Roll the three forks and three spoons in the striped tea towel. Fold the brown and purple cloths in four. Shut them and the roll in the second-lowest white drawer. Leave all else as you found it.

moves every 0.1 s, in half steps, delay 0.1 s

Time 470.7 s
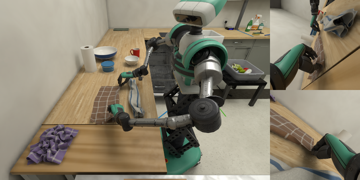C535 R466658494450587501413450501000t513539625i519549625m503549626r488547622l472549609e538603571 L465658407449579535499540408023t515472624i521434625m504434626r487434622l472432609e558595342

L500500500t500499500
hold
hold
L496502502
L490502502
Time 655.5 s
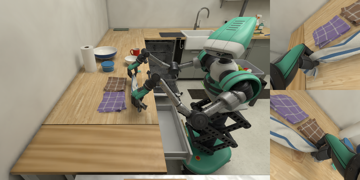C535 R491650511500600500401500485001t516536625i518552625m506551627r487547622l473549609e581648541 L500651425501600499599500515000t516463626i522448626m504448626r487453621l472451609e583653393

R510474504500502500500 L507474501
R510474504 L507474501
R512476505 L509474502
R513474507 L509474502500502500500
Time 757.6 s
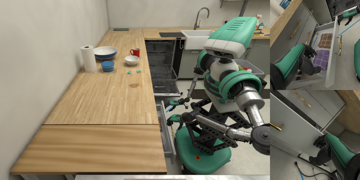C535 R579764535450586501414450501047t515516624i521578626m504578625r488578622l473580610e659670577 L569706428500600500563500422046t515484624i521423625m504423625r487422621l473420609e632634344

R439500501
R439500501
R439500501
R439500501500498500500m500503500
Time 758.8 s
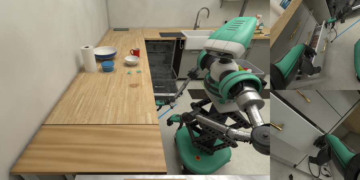C535 R543765536449586500414449501046t515516624i521578626m504577625r488578622l473580610e642678569 L569706428500600500563500422046t515484624i521423625m504423625r487422621l473420609e632634344

R442498501
R445500501m500503501
R450500501
R456500500
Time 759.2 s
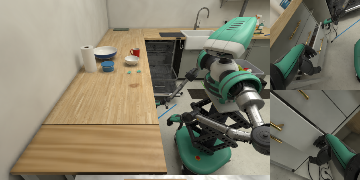C535 R532764536449586500414449501046t515516624i521578626m504577625r488578622l473580610e636680565 L569706428500600500563500422046t515484624i521423625m504423625r487422621l473420609e632634344

R462500500
R467500500
R473500500
R479500499
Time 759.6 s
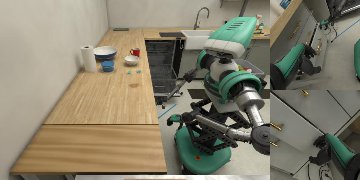C535 R525764536450586500414450501046t515516624i521578626m504577626r488578622l473580610e630681561 L569706428500600500563500422046t515484624i521423625m504423625r487422621l473420609e632634344

R482500499m500503500
R484500499
R490500499
hold
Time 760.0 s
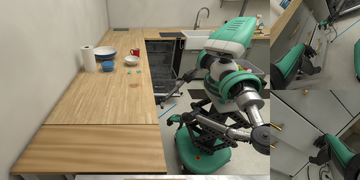C535 R521764536450586500414450501046t515516624i521578626m504577625r488578622l473580610e627681559 L569706428500600500563500422046t515484624i521423625m504423625r487422621l473420609e632634344

hold
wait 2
R497500500
R493500502
R489500500m499504500
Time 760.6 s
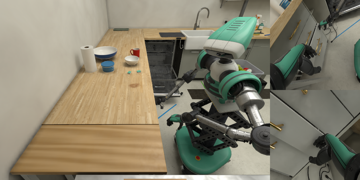C535 R521764536450586500414450501046t515516624i521578626m504577625r488578622l473580610e627681559 L569706428500600500563500422046t515484624i521423625m504423625r487422621l473420609e632634344

R489500500
R489500500
R489500500
R489500500
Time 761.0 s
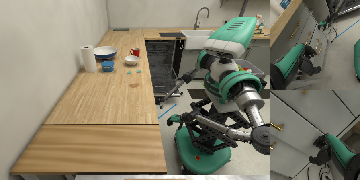C535 R519764536450586500414450501046t515516624i521578626m504577625r488578622l473580610e625681558 L569706428500600500563500422046t515484624i521423625m504423625r487422621l473420609e632634344

R489500500
R489500500m500504501
R490500502
R492500500
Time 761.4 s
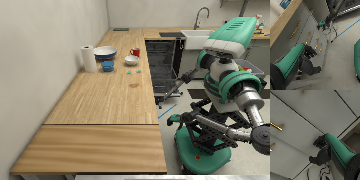C535 R516764536450586500414450501047t515516624i521578626m503579625r488578622l473580610e623681557 L569707428500600500563500422046t515484624i521423625m504423625r487422621l473420609e632634344

R492500500m500499500
R492500500m500497500
R494500500
R496500499
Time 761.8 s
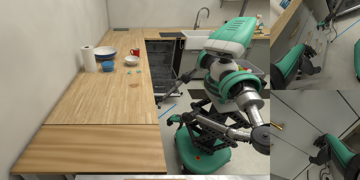C535 R515765536450586500414450501047t515516624i521578626m504579626r488578622l473580610e622681555 L569707428500600500563500422046t515484624i521423625m504423625r487422621l473420609e632634344

R496498499
R496498502
R496498502
R496500502
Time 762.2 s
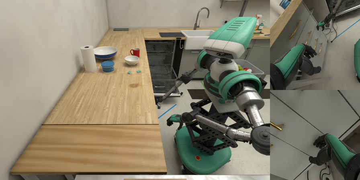C535 R514764536450587500413450501046t515516624i521578626m504577626r488578622l473580610e621681555 L569707428500600500563500422046t515484624i521423625m504423625r487422621l473420609e632634344

R494500500
R494500500m501501499
R493500499
R493500499
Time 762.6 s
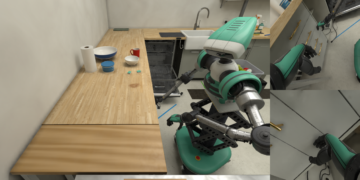C535 R513764536450586500414450501045t515516624i521578626m504574625r488578622l473580610e620681554 L569706428500600500563500422046t515484624i521423625m504423625r487422621l473420609e632634344

R493500499m500505501
R491500498m500507502
R500500500500500500500m500508502
Rm500510502
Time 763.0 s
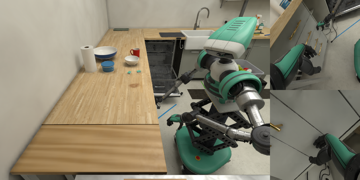C535 R513764536449586501414449502044t515516624i521578626m504572624r488578622l473580610e620681554 L569706428500600500563500422046t515484624i521423625m504423625r487422621l473420609e632634344

R499500499m500509502
Rm500509501
hold
Rm500509501
R497498497t500498500i500501500m500511501r500502500l500502500 Lt500502500i500498500m500498500r500498500l500498500
R510498498500498497500t500493500i500507500m500518500r500508500l500507500 Lt500508500i500492500m500492500r500492500l500492500
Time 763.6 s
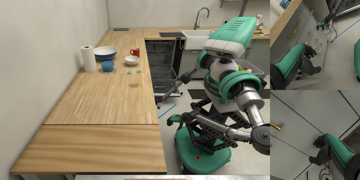C535 R513765536449586501414449502046t515516624i521578626m504576625r488578622l473580610e620681554 L569706428500600500563500422046t515484624i521423625m504422625r487422621l473420609e632634344

R524494498501498496500t500487500i500513500m500524499r500513500l500512499 Lt500513500i500487500m500487500r500487500l500491500
R545488498501498496500t500483500i500516500m500528498r500516500l500513497 Lt500517500i500484500m500484500r500484500l500489498
R562486497500500494500t500484500i500515500m500527496r500514500l500512495 Lt500515500i500486500m500485500r500487500l500491497
R569480499500500492500m500506499r500509500 Li500491500r500491500l500492497
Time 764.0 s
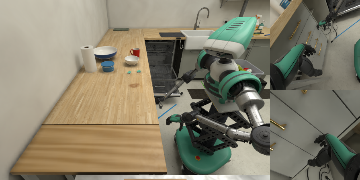C535 R520763536451587501413451501082t515501625i521593626m504603624r487593622l473593608e625681558 L569707428500600500563500422077t515499625i521407625m504407626r487407622l473408608e632634344

R568472497500500489500m500494501 Lr500495500
R564464496501500487500m500489502e537466561 Ll500497499
R563458493501498487500m500493502e527458563 Ll500498499
R561452493500498489500e522454559
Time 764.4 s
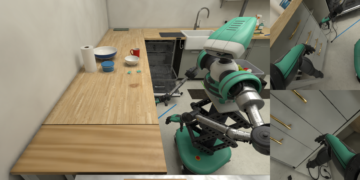C535 R534757535458591501409458501092t515494624i521599626m504602625r487599622l473596606e636677569 L569707428500600500563500422090t515506625i521401625m504400625r487400622l473401605e632634344

R559452492498500487500
R556450492499500486500
R553450492499500486500
R551448492499500486500
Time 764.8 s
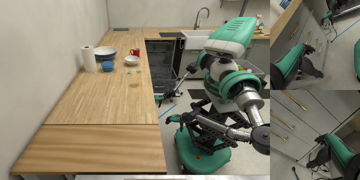C535 R546747533466594501406466501091t515494624i521599626m504600626r487599622l473596606e641668580 L569706428500600500563500422090t515505625i521401625m504400625r487400622l473401605e632634344

R549448494499500486500
R548446492501500484500
R546442491501500484500
R544440491501500484500
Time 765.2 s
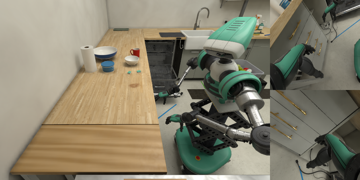C535 R557736531476597501403476501091t515494624i521599626m504600626r487599622l473596606e643658588 L569707428500600500563500422090t515505625i521401625m504400625r487400622l473401605e632634344

R542440493499500486500
R532448494498500487500
R522462496498500490500
R511478497500500494500
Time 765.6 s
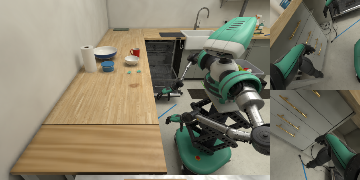C535 R565724529485599500401485501091t515494624i521599626m504600626r487599622l473596606e643648593 L569706428500600500563500422090t515506625i521401625m504400625r487400622l473401605e632634344

hold
hold
hold
hold
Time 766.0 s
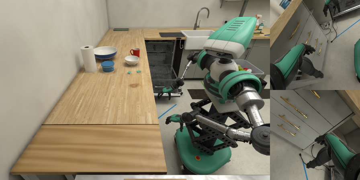C535 R566723529487599500401487501091t515494624i521599626m504600626r487599622l473596606e643646594 L569707428500600500563500422090t515506625i521401625m504400625r487400622l473401605e632634344

hold
hold
hold
hold
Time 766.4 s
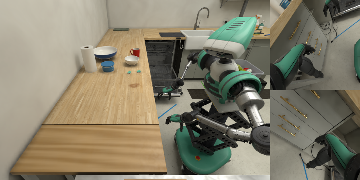C535 R566723529487599500401487501091t515494624i521599626m504600626r487599622l473596606e643646594 L569707428500600500563500422090t515506625i521401625m504400625r487400622l473401605e632634344

hold
hold
hold
hold
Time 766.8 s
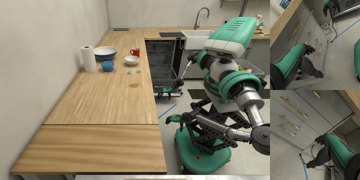C535 R566723529487599500401487501091t515494624i521599626m504600626r487599622l473596606e643646594 L569707428500600500563500422090t515506625i521401625m504400625r487400622l473401605e632634344

done
